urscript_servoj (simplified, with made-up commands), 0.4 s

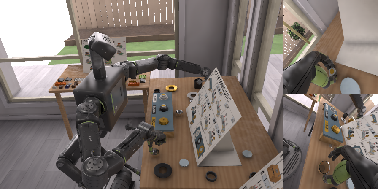R joints 80 62 -91 134 84 -50 -7, 317 -115 881, -1 -1 -100, 22 98 -1, 54, tips 15 12 125, 24 81 125, 6 82 126, -10 40 66, -21 39 59. L joints 80 54 -94 55 118 -45 -40, 614 402 835, 1 -6 -100, -88 48 -4, 21, tips 15 -28 124, 24 -63 125, 6 -64 125, -10 -40 64, -21 -39 58. Torso joints 370. Base. Camera 567 -977 1752, -27 81 -52, 96 27 -8
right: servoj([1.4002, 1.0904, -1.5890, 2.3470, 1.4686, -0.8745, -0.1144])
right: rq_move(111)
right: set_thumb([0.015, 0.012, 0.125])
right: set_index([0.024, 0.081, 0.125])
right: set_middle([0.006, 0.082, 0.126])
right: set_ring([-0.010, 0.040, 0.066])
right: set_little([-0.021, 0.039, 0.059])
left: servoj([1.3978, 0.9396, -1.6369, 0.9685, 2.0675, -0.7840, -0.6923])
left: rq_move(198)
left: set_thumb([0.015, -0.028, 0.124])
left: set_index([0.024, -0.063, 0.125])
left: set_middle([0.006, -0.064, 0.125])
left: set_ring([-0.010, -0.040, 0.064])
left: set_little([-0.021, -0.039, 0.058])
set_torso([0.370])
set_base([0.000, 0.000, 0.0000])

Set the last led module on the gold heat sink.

right: servoj([1.4006, 1.0908, -1.5889, 2.3491, 1.4669, -0.8748, -0.1122])
right: rq_move(110)
right: set_index([0.024, 0.082, 0.125])
left: servoj([1.4494, 1.0197, -1.6482, 1.0992, 2.0119, -0.7946, -0.6074])
left: rq_move(238)
left: set_thumb([0.017, -0.040, 0.121])
left: set_index([0.023, -0.057, 0.123])
left: set_middle([0.006, -0.060, 0.123])
left: set_ring([-0.010, -0.040, 0.059])
left: set_little([-0.021, -0.040, 0.055])
set_base([0.000, 0.000, -0.0001])
